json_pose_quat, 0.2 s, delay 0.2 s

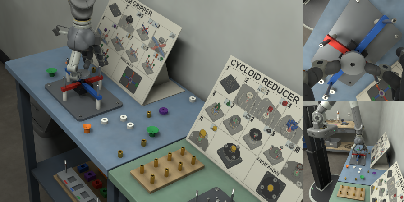R 434 153 99, -2 1 -100, 56 83 -1, 44, tips 0 -36 159, 30 96 176, 0 31 160, -30 95 176. Camera 224 -1316 962, 25 80 -55, 96 -27 5
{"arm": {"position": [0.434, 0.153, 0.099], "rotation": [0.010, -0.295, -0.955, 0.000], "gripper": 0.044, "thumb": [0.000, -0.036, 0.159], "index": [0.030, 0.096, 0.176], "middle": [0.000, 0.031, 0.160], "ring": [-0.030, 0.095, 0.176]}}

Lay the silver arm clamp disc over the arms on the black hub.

{"arm": {"position": [0.434, 0.153, 0.090], "gripper": 0.029, "thumb": [0.000, -0.031, 0.157], "index": [0.030, 0.095, 0.176], "middle": [0.000, 0.022, 0.156], "ring": [-0.030, 0.096, 0.176]}}
